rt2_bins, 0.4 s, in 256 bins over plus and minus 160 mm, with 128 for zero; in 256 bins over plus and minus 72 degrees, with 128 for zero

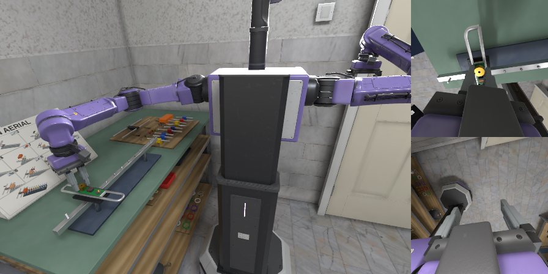R 321 -442 1066, 0 0 -100, 0 -100 0, 94. L -368 523 906, 0 0 -100, 94 -33 0, 23. Base. Camera -732 -41 1315, 85 28 -45, 28 -96 -5

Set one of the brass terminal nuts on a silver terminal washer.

0 128 128 128 128 128 128 0 128 128 128 128 128 68 254 128 128 128
